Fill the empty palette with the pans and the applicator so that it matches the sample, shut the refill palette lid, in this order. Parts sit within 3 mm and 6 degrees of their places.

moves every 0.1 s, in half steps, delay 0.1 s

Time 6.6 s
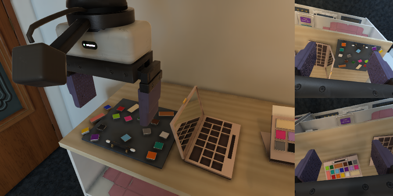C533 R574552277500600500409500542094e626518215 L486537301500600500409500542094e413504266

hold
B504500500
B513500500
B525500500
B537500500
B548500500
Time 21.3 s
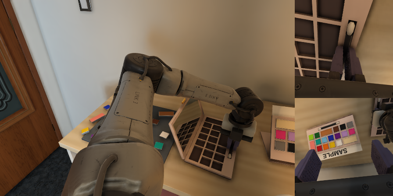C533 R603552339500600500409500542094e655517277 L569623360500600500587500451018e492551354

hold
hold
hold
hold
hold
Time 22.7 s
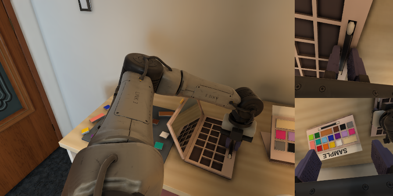C533 R603552339500600500409500542094e655517277 L569623360500600500587500451018e492551354

hold
hold
hold
hold
hold
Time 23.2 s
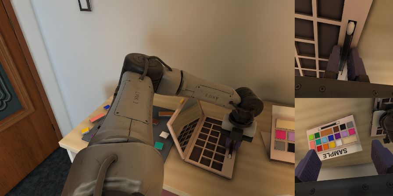C533 R603552339500600500409500542094e655517277 L569623360500600500587500451018e492551354

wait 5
L500488500
L500476500500500500540
L498462502500502500540
L494452503500504498540
L485436506500504498540
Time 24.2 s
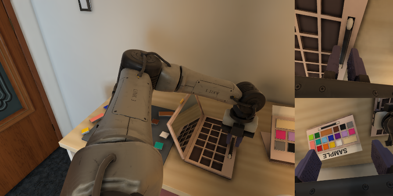C533 R603552339500600500409500542094e655517277 L569616361501600500587499450027e490547354

L475422509500502498536
L463412512500504498500
L452410518500506498500
L438416523500506498500
L429426526498506498500e428464484
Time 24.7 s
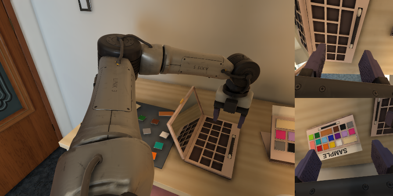C533 R603552339500600500409500542094e655517277 L558593365503600500584498446063e476537353

L419436529498506498500e423470481
L413446530500508498500
L407456533500508498500
L403466533500506498500
L401474535500506498500
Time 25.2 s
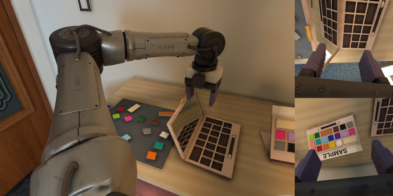C533 R603552339500600500409500542094e655517277 L534579373505600499581495441063e454533346

L401480535500506498500
L400486538498506498500
L400492538498506496500e438506465
L397496536500506498500
L397498536500506498500
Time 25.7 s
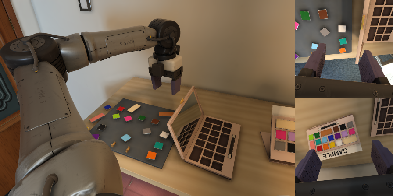C533 R603553339500600500409500542094e655518277 L507576383508600498577493437063e436535337

L397504536500506498500
L400508538500506498500
L399512536500508498500
L399516536500508498500
L399522536500506498500
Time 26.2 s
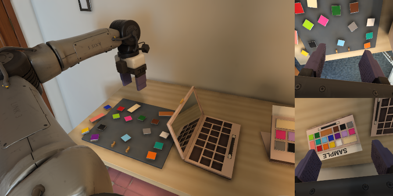C533 R603552339500600500409500542094e655518277 L479578392510599497572490432063e425541329

L401528535500506498500e480508482
L405536535500506498500
L409544532500506498500
L415556530498506498500
L423566527500506498500
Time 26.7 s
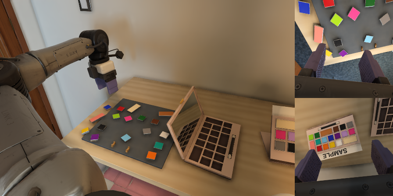C533 R603553339500600500409500542094e655517277 L454589401513599495568487428063e422544326

L434578524500506498500
L444586520500506498500
L461582514500506498500
L475572511
L487556506500504500500
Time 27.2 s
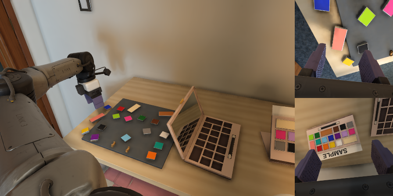C533 R603552339500600500409500542094e655517277 L440612406514599493564485424063e424550329

L494538503
L498518500500502498500
hold
L500500500
hold
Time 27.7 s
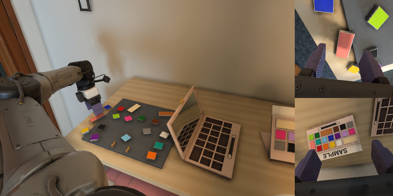C533 R603552339500600500409500542094e655517277 L440615406515599493562485423063e425552330

hold
hold
L502520498500500498484
L506540497500500496500
L507538495
L506522497
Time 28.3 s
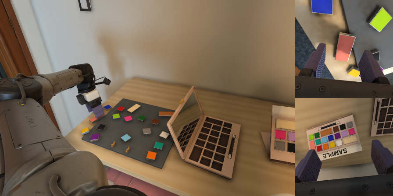C533 R603552339500600500409500542094e655517277 L441621406517598492562483423063e426554331

L502512500
L502510500500502500460
L502508500500502500460
L502504500500500500462
hold
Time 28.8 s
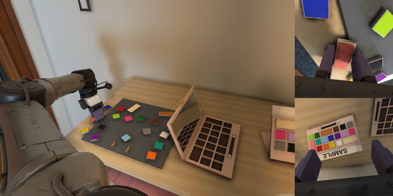C533 R603552339500600500409500542094e655517277 L441624406517598492561483423030e427555331

hold
hold
L500488500e498488498
L502474498
L505462493500504500500
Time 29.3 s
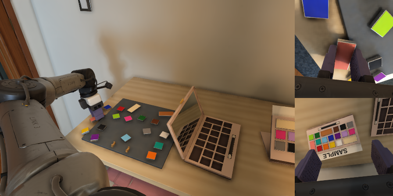C533 R603553339500600500409500542094e655518277 L442621406517598493562484423029e426553331

L514458482500508502500
L530454462500510502500
L544452445500512502500
L556458429500514500500
L567466420500516500500
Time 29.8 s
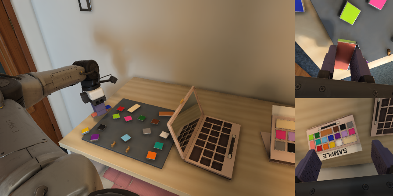C533 R603552339500600500409500542094e655518277 L451609394514599492554485417029e417550322

L573474413500518502500
L573480413500520502500
L573486413500520502500
L572492411500520502500
L572494411500520502500
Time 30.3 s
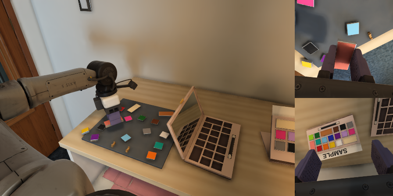C533 R603552339500600500409500542094e655518277 L470604371510599491539488409029e411550314

L574496411500520502500
L574498411502520502500e505494506
L577500413502520500500e512492515
L579502415500522500500e521494528
L582502420500520502500e533496541
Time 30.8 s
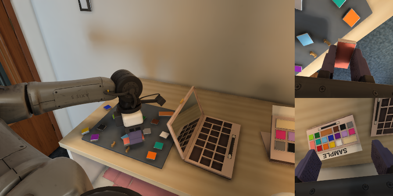C533 R603553339500600500409500542094e655517277 L490604348507599492521491403029e413549317

L588502426500520502500e549490559
L593500435502520502500e564486571
L599500448502520502500e582486581
L607500466502520500500e600486585
L610500494502520500500
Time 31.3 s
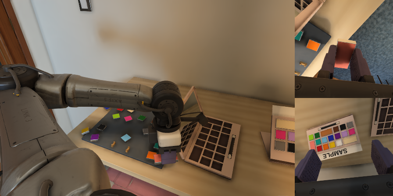C533 R603552339500600500409500542094e655517277 L515604332504600493503493400029e433546336

L607500522502520502500
L596498551502520500500
L583500575502520500500
L569500591502520500500e569494526
L561500598504520500500e563494521
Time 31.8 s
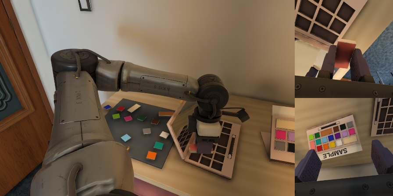C533 R603553339500600500409500542094e655518277 L540604347501600494484494401029e458544349

L556502602506520499500e565502519
L552506605504520502500e564504517
L552512605504520502500
L552516603504520500500
L550524601504520500500
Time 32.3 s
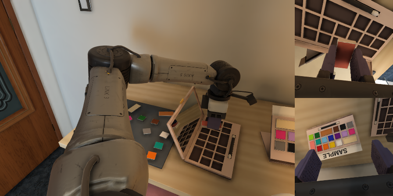C533 R603553339500600500409500542094e655517277 L556606376500600497464497407029e477546354

L547532597504518500500
L540540582506514499500
L529546563504512500500
L515542543504510500500
L507532525504510500500
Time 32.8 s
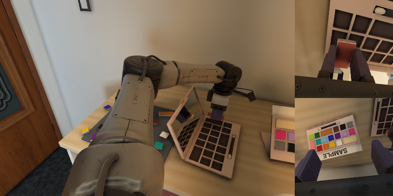C533 R603552339500600500409500542094e655517277 L565616392500600499454499411029e495554354

L499522512
L498512504
L498506502
L498504502
hold
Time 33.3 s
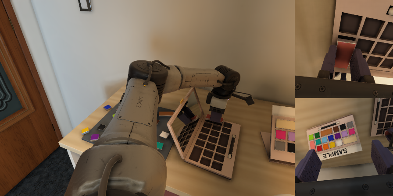C533 R603552339500600500409500542094e655517277 L565619394500600500452500412029e496555354

hold
L500500500
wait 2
L500506500
L498512500
L498516498
L500514500
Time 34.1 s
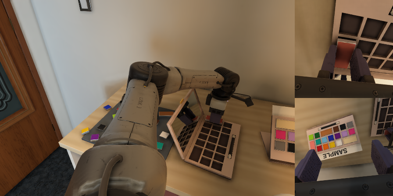C533 R603552339500600500409500542094e655517277 L565621394500600500452500412029e496557354

L500510500
hold
hold
L500502500500500500510
L500504500500500500508
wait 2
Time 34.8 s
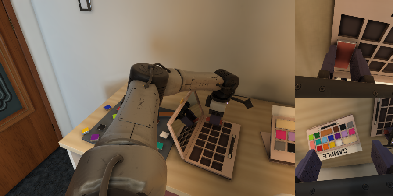C533 R603552339500600500409500542094e655517277 L565623394500600500452500412030e496557354

hold
L500500500
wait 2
L500488500
L498476498500502500510
L492472487500508500500
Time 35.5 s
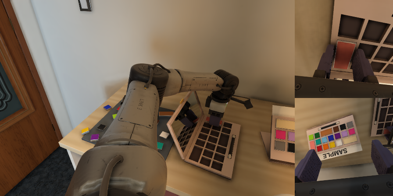C533 R603552339500600500409500542094e655517277 L565622393500600500451500413037e495556354

L484474470500514500500
L472476449500520500500
L462478432498526500500e436472501
L454484419498530500500
L452488411498532500500
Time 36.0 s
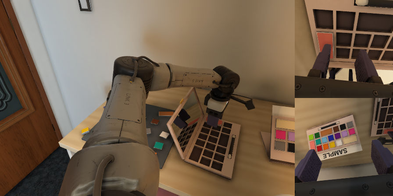C533 R603553339500600500409500542094e655518277 L558615381500600500437500422047e481550354

L451492407500534500500
L449496405500536500500
L449498405498536500500
L447500407498534502500
L445502410498534502500e448492486
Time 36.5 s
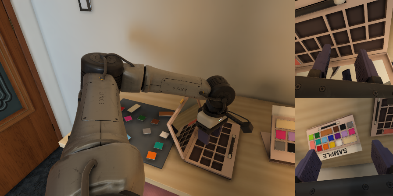C533 R603552339500600500409500542094e655518277 L545613356501600500416501446047e464549351

L441502410498534500500
L434500417500534500500
L425502424498536500500
L415500443498534500500
L405500464500534502500
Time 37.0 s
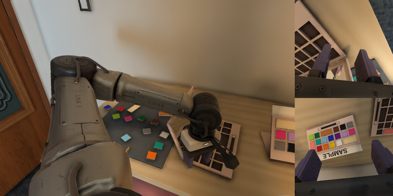C533 R603553339500600500409500542094e655518277 L527613334501600500403501476047e445549344

L401500497500534502500e402494439
L404502525498534500500
L407502547498534500500
L416502554500534500500
L446508554500532500500
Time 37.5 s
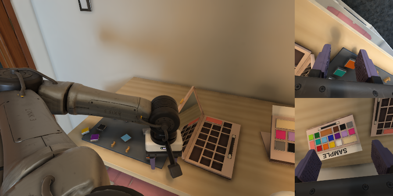C533 R603553339500600500409500542094e655517277 L502613338500600500400500507047e421549326

L480516553500528502500
L503520544500524502500
L509518529502518500500
L506512513502510500500
hold
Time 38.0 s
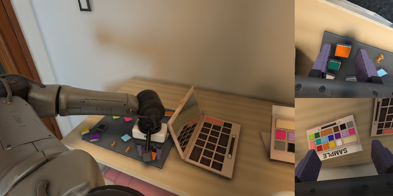C533 R603552339500600500409500542094e655517277 L498618349500600500404500529047e422550327

hold
hold
L500512498
L500524498
L502524498
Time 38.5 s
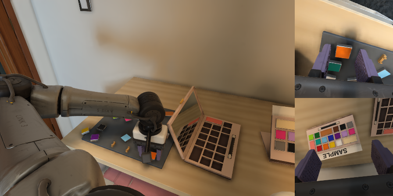C533 R603552339500600500409500542094e655517277 L498620349500600500404500529047e423551327

L502518500500500500460
L500510500500500500460
L500504500500500500460
L500500500500500500460
L500500500500500500467
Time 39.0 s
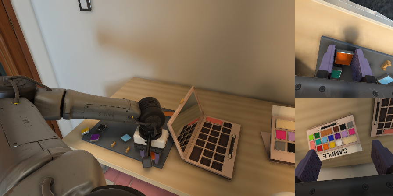C533 R603552339500600500409500542094e655517277 L498623349500600500404500529029e423551328

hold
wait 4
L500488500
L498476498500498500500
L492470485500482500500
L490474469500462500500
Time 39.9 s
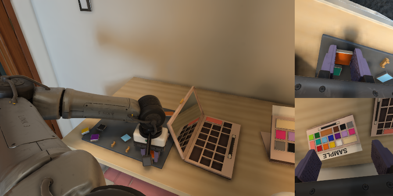C533 R603552339500600500409500542094e655517277 L498620349500600500404500527029e421550326

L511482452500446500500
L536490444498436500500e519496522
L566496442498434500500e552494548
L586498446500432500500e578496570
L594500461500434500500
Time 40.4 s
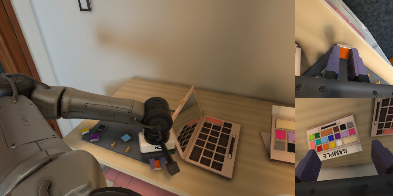C533 R603553339500600500409500542094e655517277 L507616335500600500403500474009e430550334

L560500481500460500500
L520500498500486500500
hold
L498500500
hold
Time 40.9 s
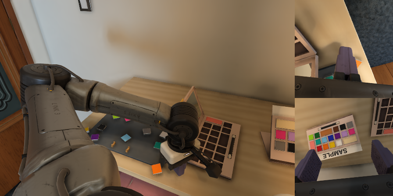C533 R603553339500600500409500542094e655517277 L517616332499600500413500451000e438550340

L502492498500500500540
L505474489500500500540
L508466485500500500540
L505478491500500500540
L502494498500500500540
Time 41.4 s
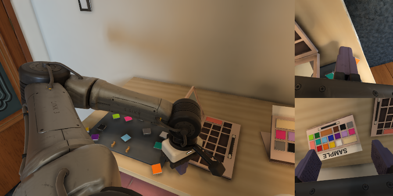C533 R603552339500600500409500542094e655517277 L518611330500600500413500451005e439548340

L500500500500500500540
L500500500500500500540
L500500500500500500533
hold
hold
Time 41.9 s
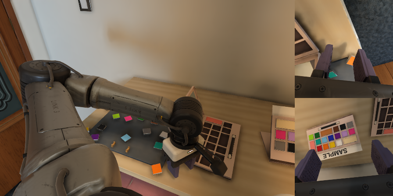C533 R603552339500600500409500542094e655517277 L518611330500600500413500451050e439548340

hold
hold
L489500505504470496503
L473500511507440491500
L458500517509420489500
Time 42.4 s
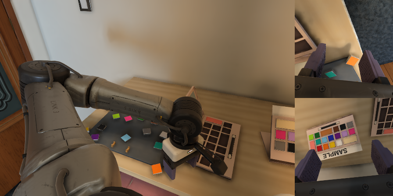C533 R603552339500600500409500542094e655517277 L517611330502600502421503439063e435549337

L450500522511410489500e438506453
L450508522513408492500e453504457
L456516519515408494500
L469518514516414496500
L479516508514428498500
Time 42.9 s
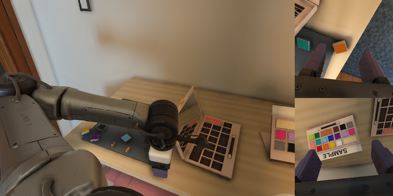C533 R603552339500600500409500542094e655517277 L504613335502599517491517402063e423552328

L491508505508458499500
hold
L500500500
hold
L500504502500500502484
